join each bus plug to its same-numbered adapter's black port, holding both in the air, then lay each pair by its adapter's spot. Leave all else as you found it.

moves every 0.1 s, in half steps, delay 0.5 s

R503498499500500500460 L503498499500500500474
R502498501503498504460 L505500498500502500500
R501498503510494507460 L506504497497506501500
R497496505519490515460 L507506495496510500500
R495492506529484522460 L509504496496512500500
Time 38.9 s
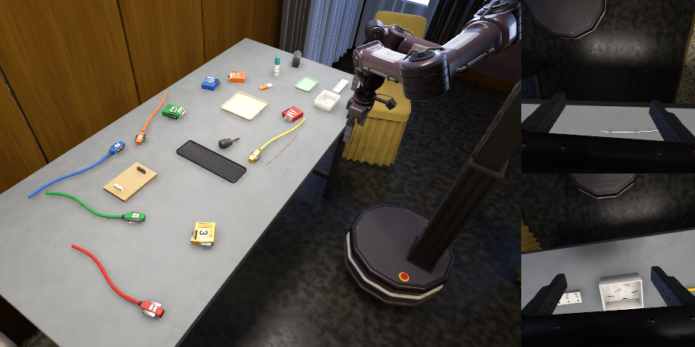C546 R614699575500600500442500419110e703665568 L594700495500600500442500419110e599603427

R493490505535474527470 L510506494496512500500
R489490503540464532500 L512510490494516499500
R488488498537454533500 L511512488494520499500
R489490490530444529500 L512514486492524498500
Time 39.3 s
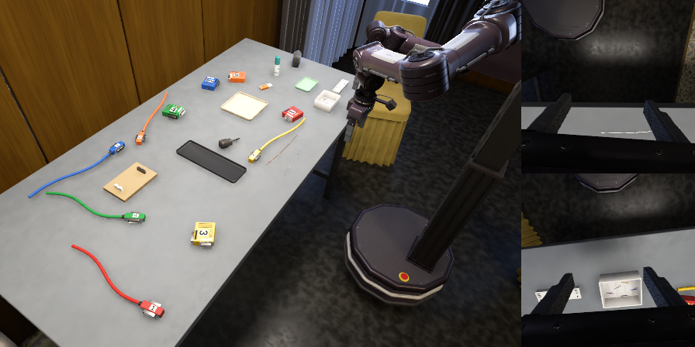C546 R614699575496600506444502417083e704665569 L594701494500600499439499420087e599603427

R493492483520436526500 L515516485490526497500
R498494478515434524500 L517518484489528499500
R504496475510432519500 L518518482489530499500
R511498474506432514500 L519520481488534496500
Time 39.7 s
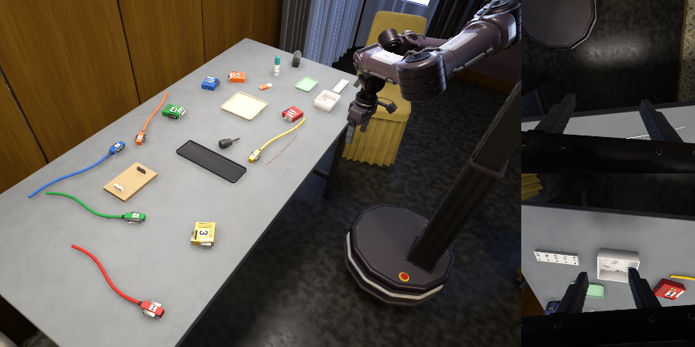C546 R611697575471591529462517409046e711663587 L596703492501600495431497428084e598605428

R521504473502434510500e550482521 L518522478488534494500
R532512474500436504500 L520522479488534494500
R546524477502438496500 L517520480488534496500
R562532480504444488500 L515520483489530494500
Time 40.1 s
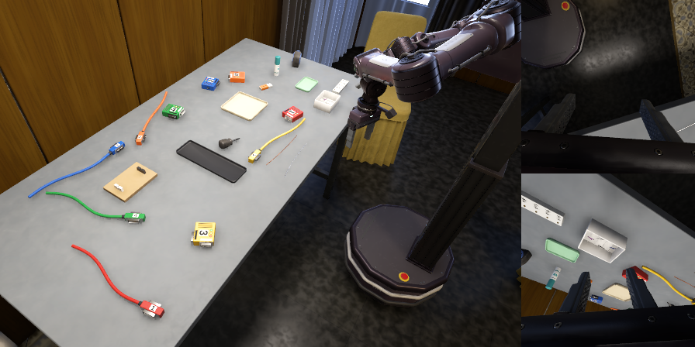C546 R610696572442579521504528404046e718655606 L599707489500599488417493444084e597607430

R575540485504454479500 L515518485489528494500e488508523
R587548489507464470500 L517516484489526494500e484502526
R593552494510474463500 L512512486491524495500e486500527
R594552502513486457500 L511512488493520496500e487498525
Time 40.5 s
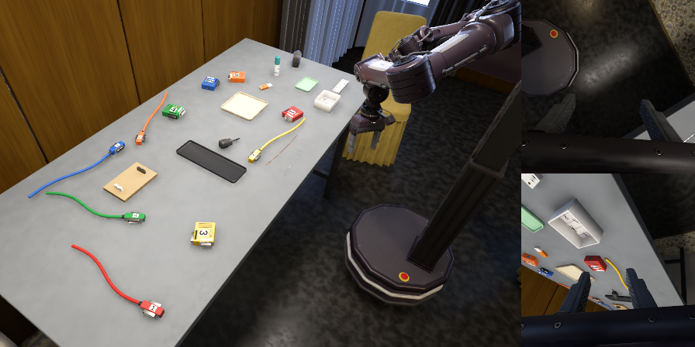C546 R615698566435576491548531418046e728650613 L602712484500598478405493468084e595610434

R586548504515494458500 L510510489495516497500e488496523
R574542505513498462500 L509508491495512497500e491500518
R557532503509500469500e463508494 L508506493496510495500e492500516
R538520502507500479500e467502499 L508504493497510496500e492498516
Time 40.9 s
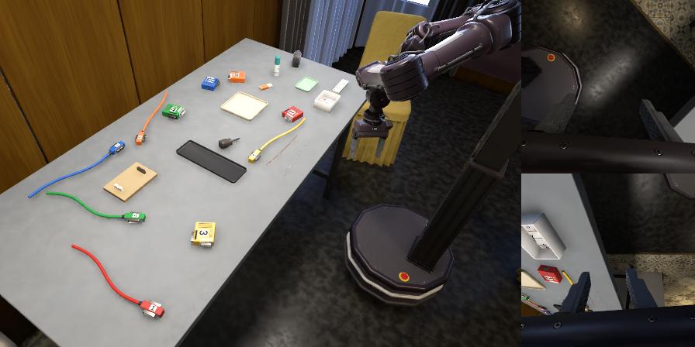C546 R632707563455586476576523439046e731646617 L605716481499596471401496490084e593612439

R521510502506500489500e477500501 L505502496498506499500
hold
hold
hold
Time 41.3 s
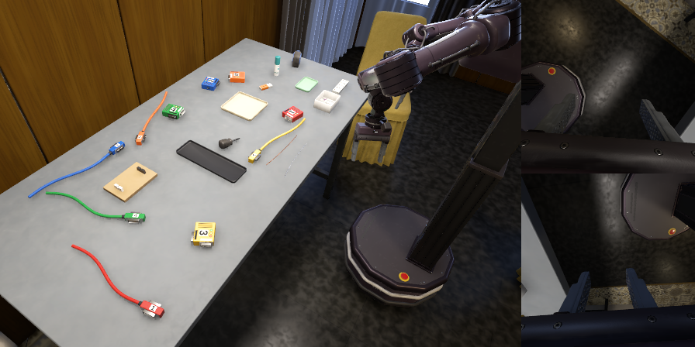C546 R650717563483597483583504444046e726647616 L607718479498594467400499501084e591612443

hold
hold
L504498502
L504498500
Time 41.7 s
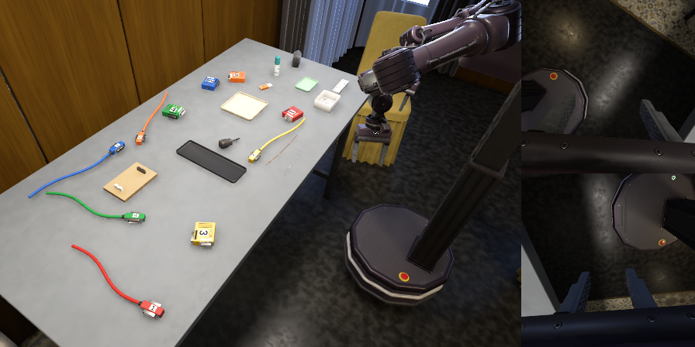C546 R653719564490598486583500444046e721647616 L607719478498594466400500505084e590611444

hold
hold
hold
B501502500
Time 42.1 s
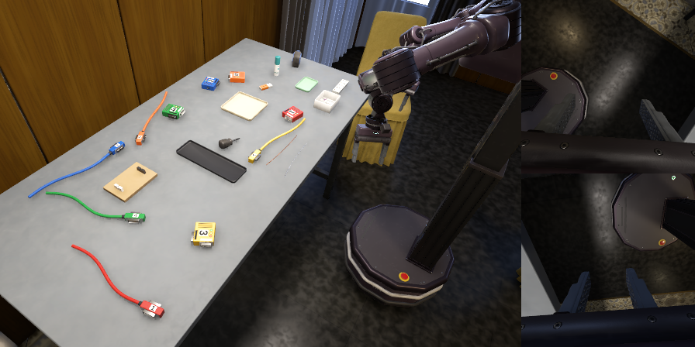C546 R653719564490598486583500444046e721647616 L607719478498594466400500505084e590611444

B504506500
B508512501
B512518502
B516525502
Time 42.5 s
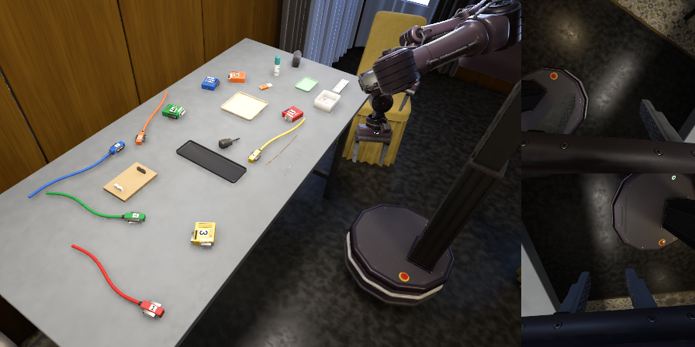C546 R653719564490598486583500444046e721647616 L607719478498594466400500505084e590611444

B520530502
B523535502
B526540503
B528545503
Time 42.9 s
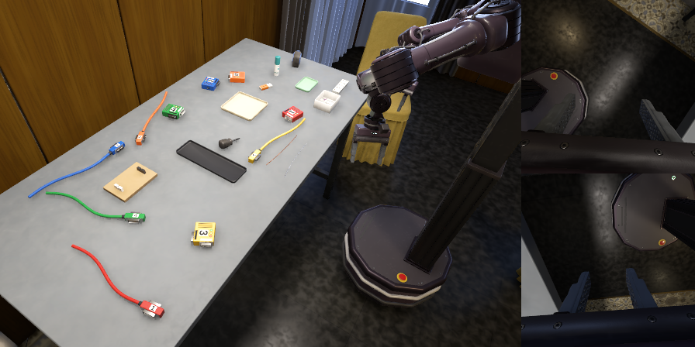C546 R650719562490598485583500445046e718647615 L604718477498594466400500505084e587611443

B531548504
B533551504
B535554504
B536557504
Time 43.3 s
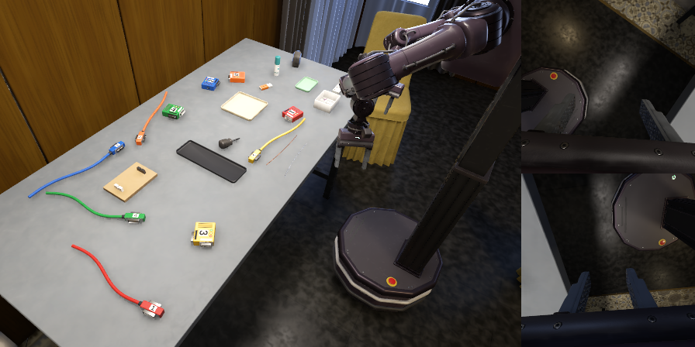C546 R633719556490598486584500445046e703647610 L588719470498594466400500504084e573611437

B538559504
B538559504
B538559505
B538560505
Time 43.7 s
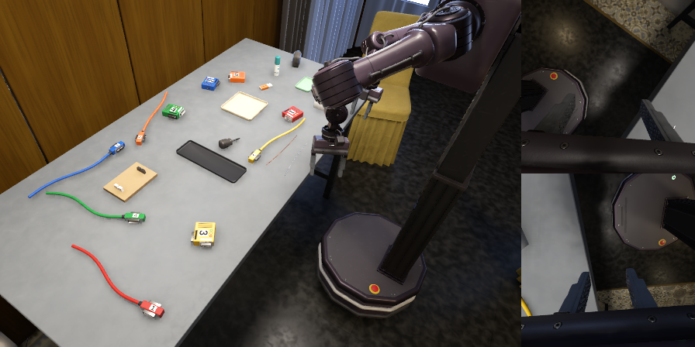C546 R609719545490598485584500446046e679647600 L565719459499594466400500503084e551611426

B538559504
B537557504
B536554504
B534552504
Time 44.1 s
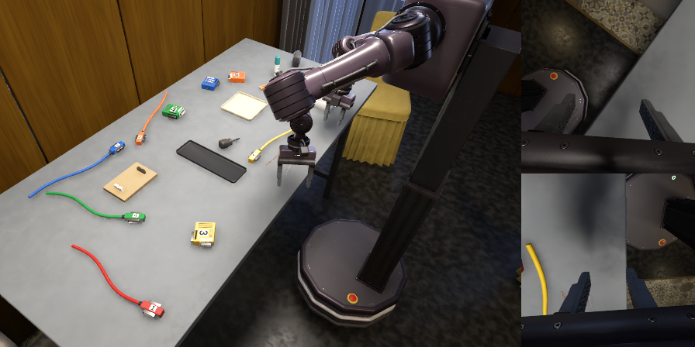C546 R580719532491598485585500447046e650647589 L537719445499594466400500502084e524611413

B531549503
B529545503
B526540503
B523536503
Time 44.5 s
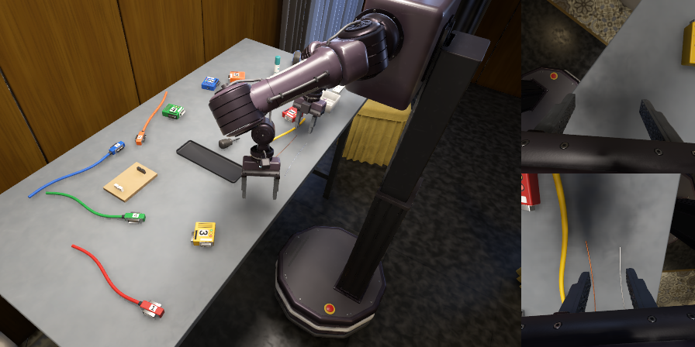C546 R551719519491598485586500448046e620647576 L509719431500594466400500500084e497611399

B520531502
B516525502
B512519502
B509513501
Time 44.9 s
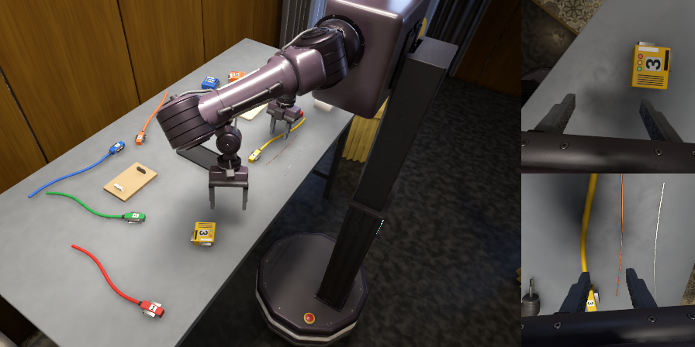C546 R528719508491599485586500449046e595647566 L487719420500594466400500499084e474611387

B505507500
hold
hold
hold
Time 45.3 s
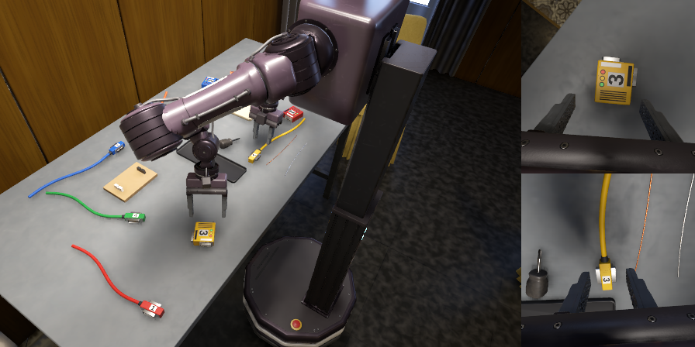C546 R513719502491599485586500450046e580647559 L473719413501594466400500499084e459611380

hold
hold
hold
hold
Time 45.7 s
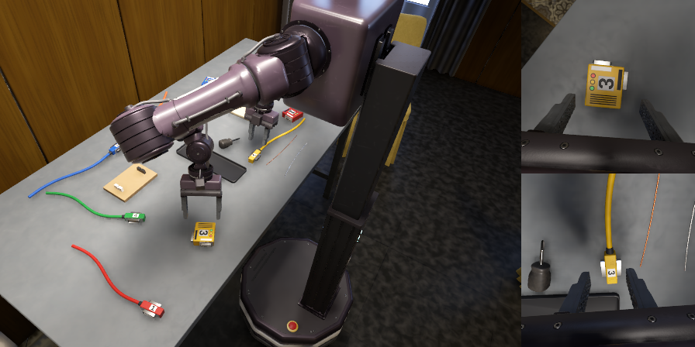C546 R511719500491598485587500450046e575647557 L470719412500594466400500499084e455611377

hold
hold
R505506503 L505506503
R507516504 L506514505
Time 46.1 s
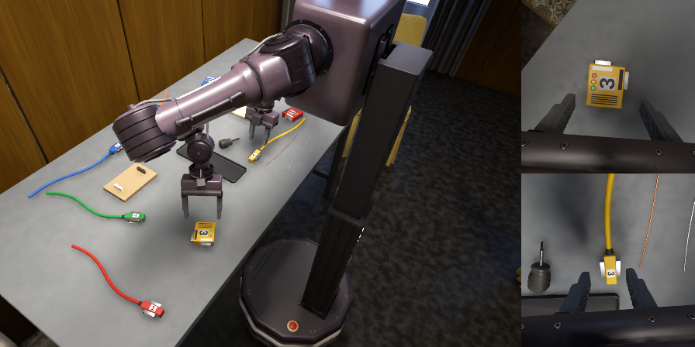C546 R511719500491598485587500450046e575647557 L471719412500594466400500499084e455611377

R509528505 L506526505
R510536507499502502500 L508536506502502501500
R510542507 L508542506
R509542505 L507540504
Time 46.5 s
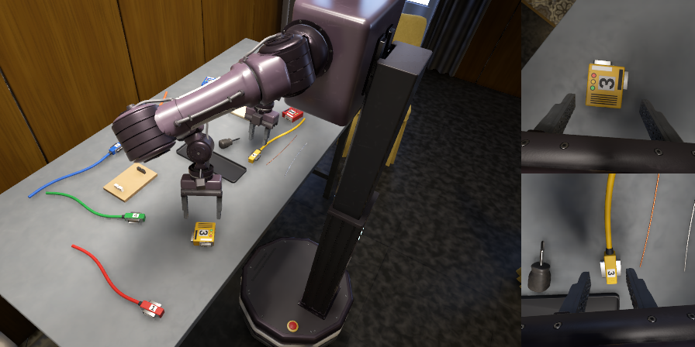C546 R511719500491598485587500450046e575647557 L471719412500594466400500499084e455611377

R505536503500500500500 L504534502
R503528499 L502526501
R501516498 L502516501
R503508499 L503508499
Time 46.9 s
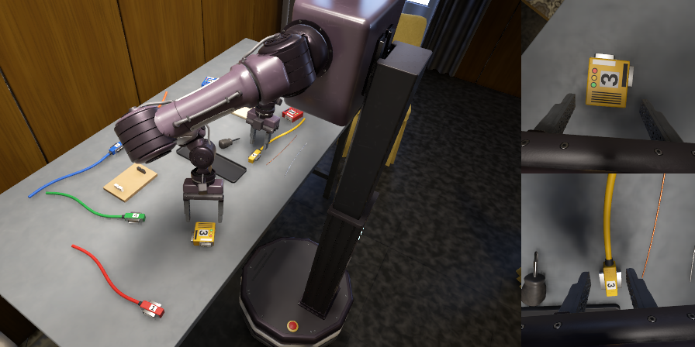C546 R512726502491598485586500449046e578647557 L472726413500594467400500499084e455615380

hold
hold
hold
R500500500500500500460 L502498501500500500460
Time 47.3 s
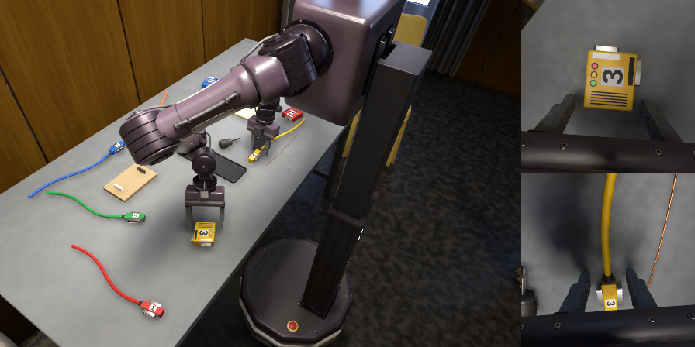C546 R513734502491598485586500449046e580648556 L472733414500594467400500499084e455619383

R500500500500500500460 L502498501500500500460
R502498501500500500460 L502498501500500500460
R502498501500500500460
R502500501500500500473
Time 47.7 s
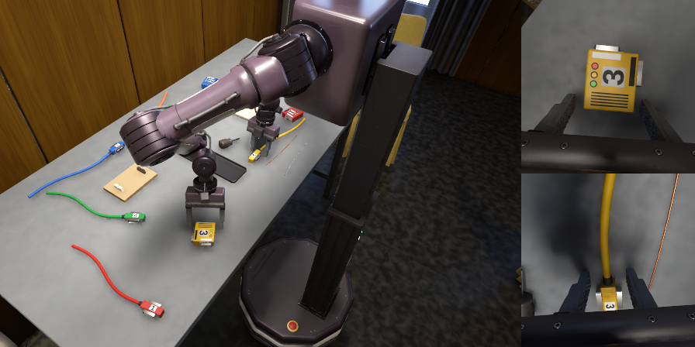C546 R513735502491598485586500449046e580649556 L472734414500594467400500499084e455619383

R503500499 L502500501500500500460
L502500501500500500460
L502500501500500500490
L503500499500500500490
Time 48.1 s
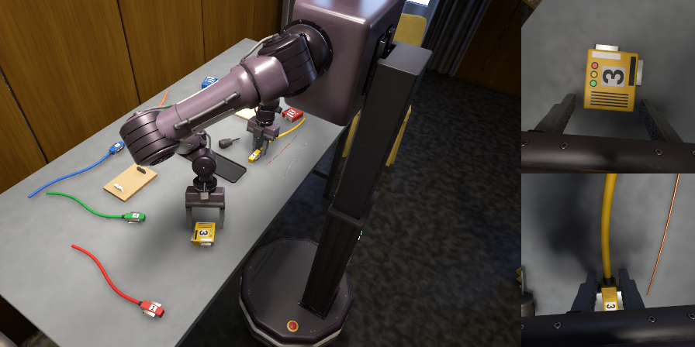C546 R513735502491598485586500449020e580649556 L472734414500594467400500499081e455619383

L503500499500500500490
hold
hold
hold
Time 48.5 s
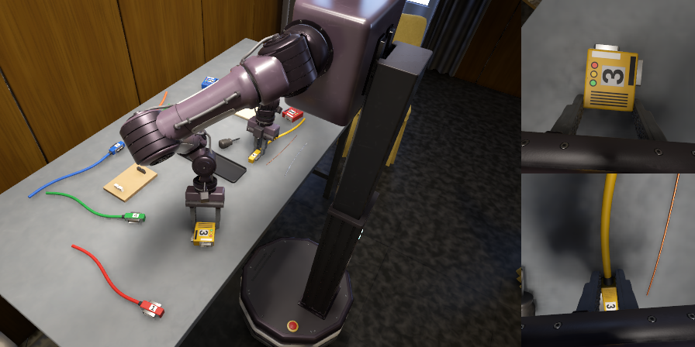C546 R513735502491598485586500449018e580649556 L472733414500594467400500499059e455619384

hold
hold
hold
R504500500
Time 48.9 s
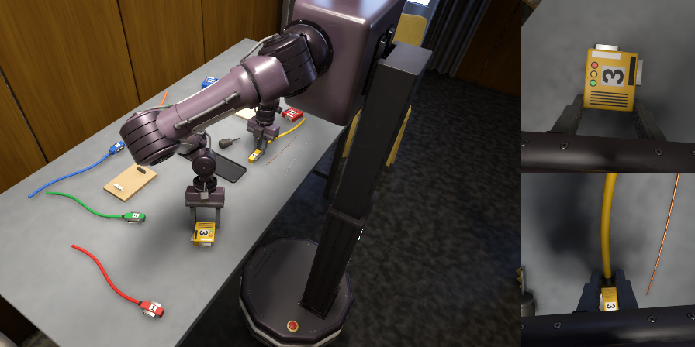C546 R513735502491598485586500449018e580649556 L472733414500594467400500499059e455619384

hold
hold
hold
R503492499 L501490498
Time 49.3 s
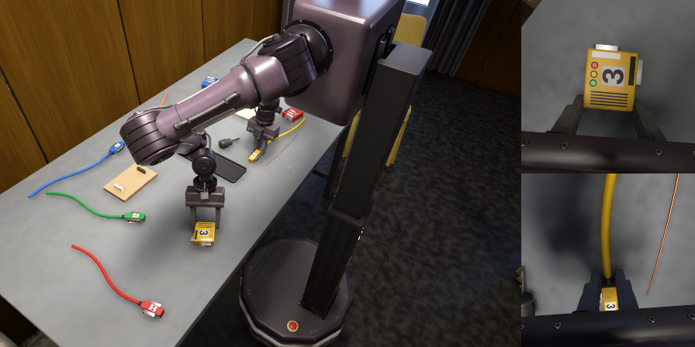C546 R513735502491598485586500449018e580649556 L472733414500594467400500499059e455619384

R502484501503500499500 L503480499
R502472501 L501466503499502502500
R503464499504500497500 L503456508499506502500
R503456499506500497500 L503452524500518500500e489486521
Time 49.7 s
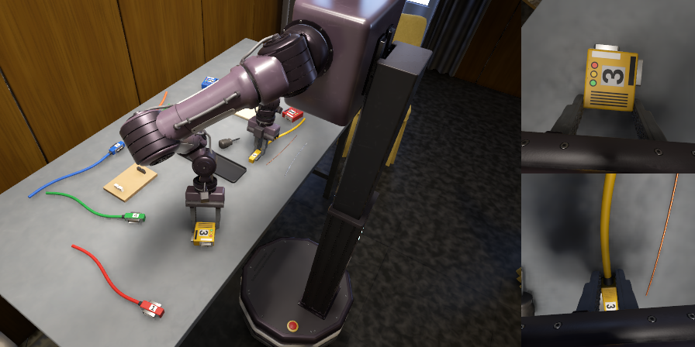C546 R513735502491598485586500449018e580649556 L472733414500594467400500500059e455619384

R500450500509500496500e460494504 L506456544497530501500e475486552
R495448504507496495500e444484512 L509468565496546500500e466486600
R491450513507490495500e440476516 L508480583496558500500e466482635
R484458521506484497500e437466521 L507486591496566503500e479484645
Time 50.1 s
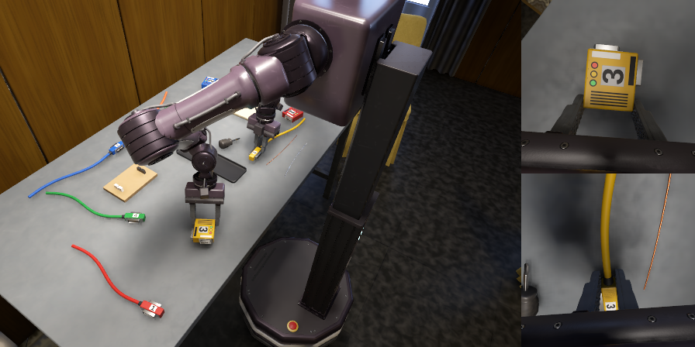C546 R513730502492599486586500449018e580648556 L472728414499594467400499501059e455618382

R477464526506476497500e436454528 L507488594495570504500e495486639
R466472534504468497500e440444528 L508490592496570503500e508484628
R455480542503458499500e446440526 L505490590496570503500e515486605
R446488548501450498500e447434524 L504490588498570504500e519492584
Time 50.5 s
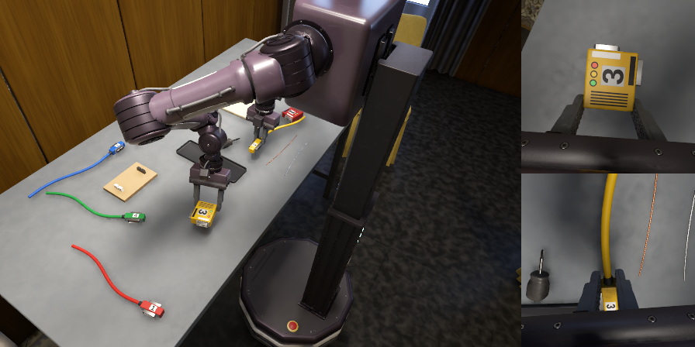C546 R512720503495600492587501451018e573647558 L473720426490594467404500528059e450614393

R436492553500446500500e444428521 L502490587500572504500e519488567
R433494555499444502500e444430512 L498492587500572504500e517484554
R434496553502444501500e450448501 L496492586498570504500e514482539
R436494550502444501500e455468490 L494490585500570504500e505482521
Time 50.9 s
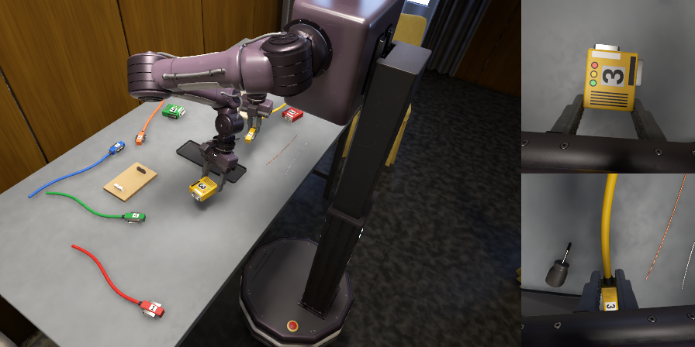C546 R506713510498600495595500470018e560637563 L474718446472593474432500573059e448611423

R437494548500444500500e458476485 L491490586502570505500e497478510
R440494541499448502500e457480482 L491490583501570503500e491484486
R446494530501452503500 L488490584501570503500e484492469
R454496519502460501500 L486490583503568504500e485492468
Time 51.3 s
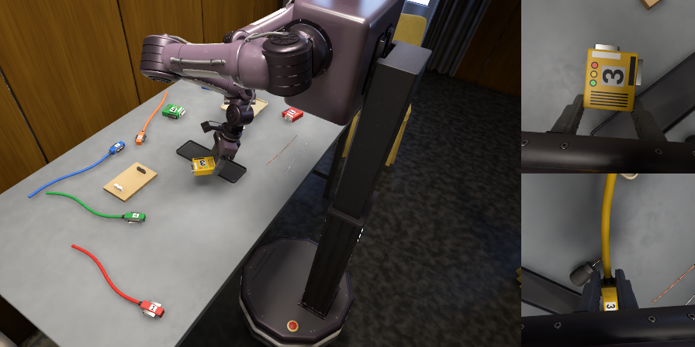C546 R491712522501600494599500511018e548622568 L473717466460591492480500598059e452608439

R461496506502468501500 L487490581505562503500e486484475
R472498497502478501500 L491490570504548502500e492490485
R481498493502488501500 L496490555504534502500
R492498489500494500500 L501494537502518501500
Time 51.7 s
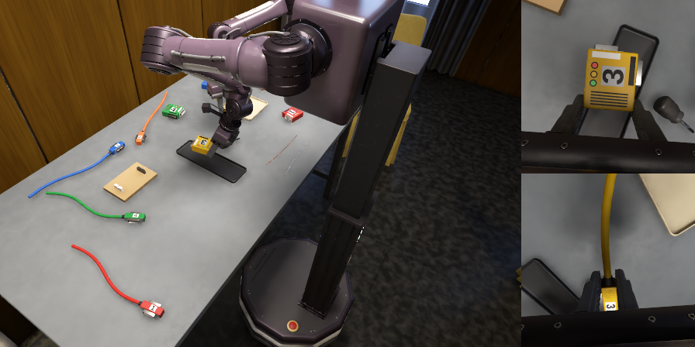C546 R477711532503600495587500550018e539616565 L471715485459590514533501594059e453605442

R499498488 L505496521
R502498492 L505498507500502500500
L503498499
hold
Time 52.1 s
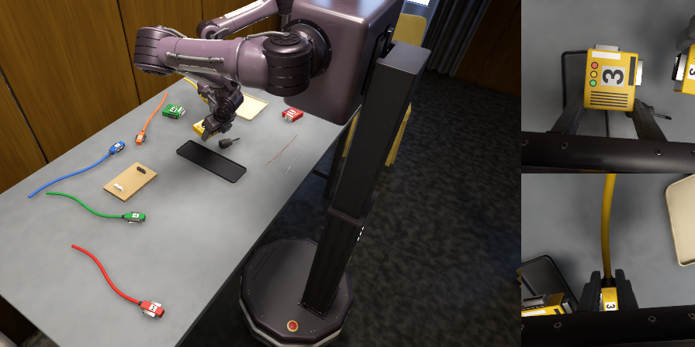C546 R469711533504600496574500567018e532614560 L468713502467589531569501573059e451603437

hold
hold
hold
hold
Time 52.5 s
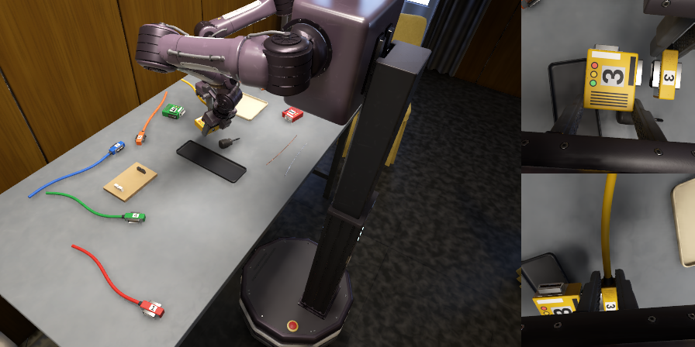C546 R468711532504600496573500569018e530614558 L469713506469589533573501568059e451602439

R502496496 L502498496
L502498496502500501500
hold
hold
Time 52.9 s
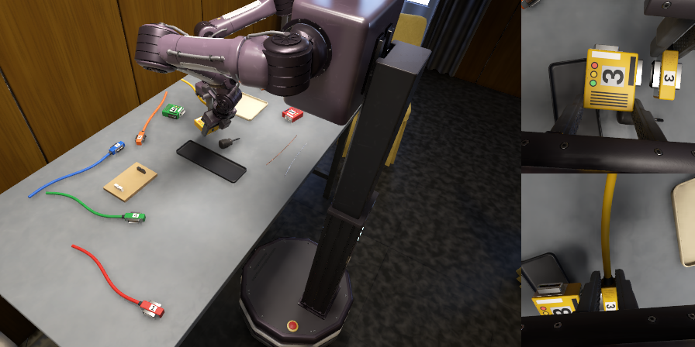C546 R468711532504600496573500569018e530614558 L468713506469589533573500568059e451602439

hold
R497500494501500503500
R492502489
R493500487
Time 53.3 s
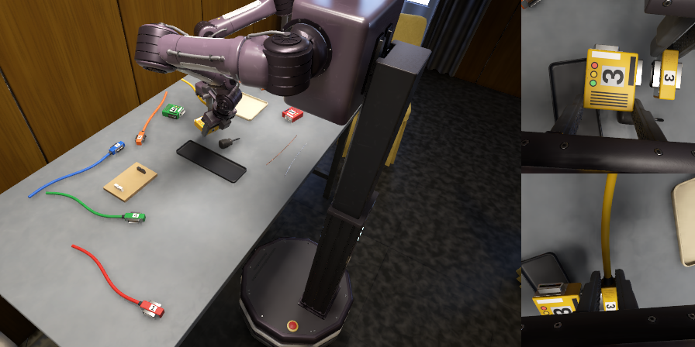C546 R468711532504600496573500569018e530614558 L469713506468589533573500568059e451602439

R494498490
R495498493 L503498499
R495498493499500502500 L504498500
R496496491 L508498502501502498500
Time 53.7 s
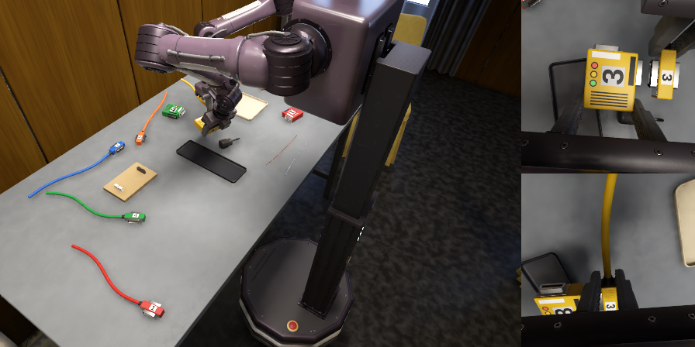C546 R467711531503600496573500569018e529614558 L469713506468589533573500568059e451602439

R497494489498502504500 L509496505
R496494487496502503500 L508494506503502499500
R496496482495502502500 L508494511504502500500
R494496477495504502500 L508492515
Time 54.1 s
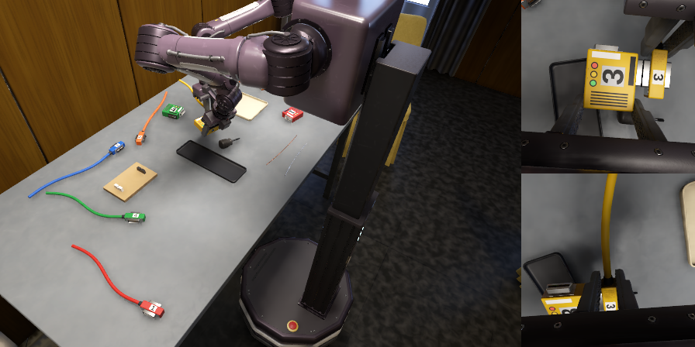C546 R466711529503600497573500569018e528614556 L468713506468589533573500569059e451602439

R494496472492504503500 L507490517505502498500
R493496469492504503500 L508490520
R494496468492504503500 L509490523507504499500
R493496465 L509488525509504500500
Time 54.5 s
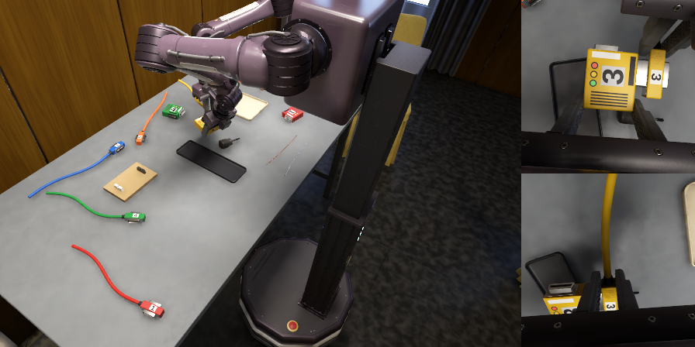C546 R465711529502600496573501568018e528614556 L469713506468589533573500569059e451602439

R494496463489504503500 L508488527
hold
hold
R500498475495500502500 L506492519507504499500
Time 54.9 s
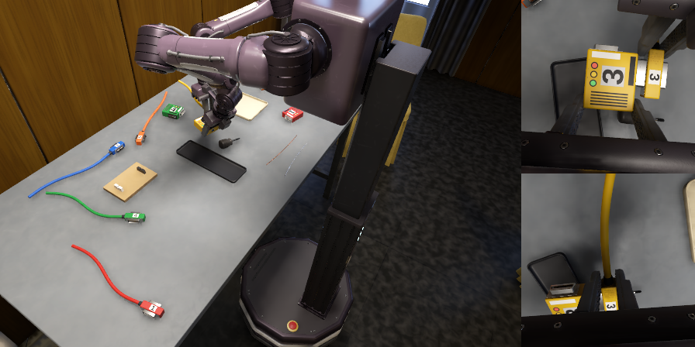C546 R465711528503600496574501567018e527614555 L468713505468589532572501569059e451602439

R499498484497500501500 L504496513505502498500
R500500491499498502500 L503498508503502499500
R501500498502496501500 L502500501
R504498500 L501500498500502500500
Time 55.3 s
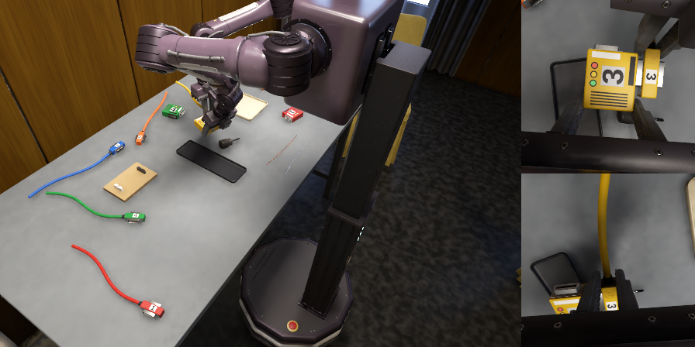C546 R464711528502600495575502566018e527615555 L469713506468589532572501569059e451602439

R504498502502498501500 L499500497
hold
hold
R504498500 L500498496
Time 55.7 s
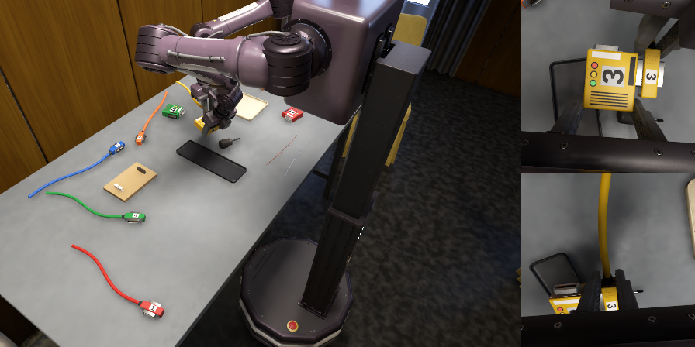C546 R464711528502600496575501566018e527614555 L469713506468589533572500569059e451602439

hold
R504498502501498498515
hold
hold
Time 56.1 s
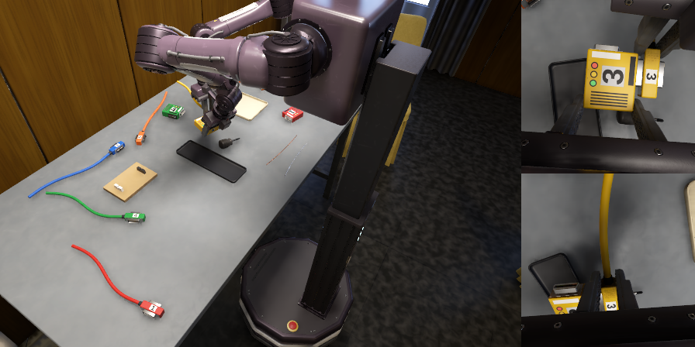C546 R464711528502600496574501567018e527614555 L469713506469589533573500569059e451602438

hold
hold
hold
hold
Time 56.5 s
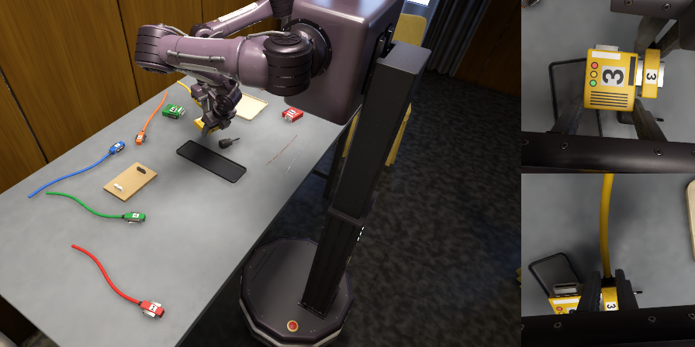C546 R464711528502600496574501567018e527614555 L468713506469589533573500569059e451602438

R502494496499500502500 L504498500502500501500
R502486496499502502500 L504498502
R501476498
R502470501 L504496497
